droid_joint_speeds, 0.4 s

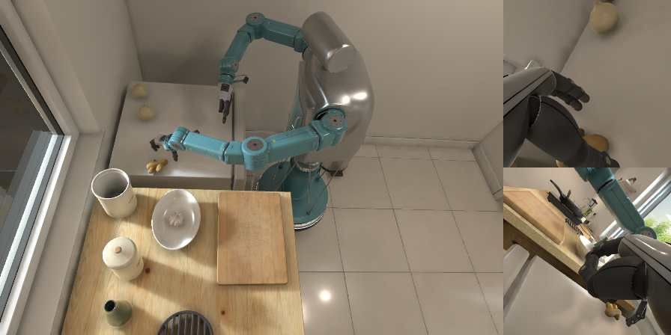R joints 90 38 -92 107 107 -22 -29, 470 28 967, 8 46 -88, 15 87 47, 0, tips 32 78 95, 29 110 122, 5 40 64. L joints 97 26 -100 51 103 -43 -14, 702 193 903, 1 0 -100, -83 56 -1, 83, tips 15 2 125, 21 -97 126, 4 -95 126. Torso joints 265. Camera 492 1008 2086, -11 -54 -84, -99 3 11

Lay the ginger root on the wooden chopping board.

[0.00, 0.00, 0.00, 0.00, 0.00, 0.00, 0.00, 1.00, 0.000, 0.000, 0.000, 0.000, 0.000, 0.000, 0.000, 0.000, 0.000, 0.19, -0.03, -0.37, 0.11, -0.28, 0.13, 0.96, 0.04, 0.000, 0.004, -0.001, 0.000, 0.000, 0.000, 0.000, -0.002, 0.000, 0.000]
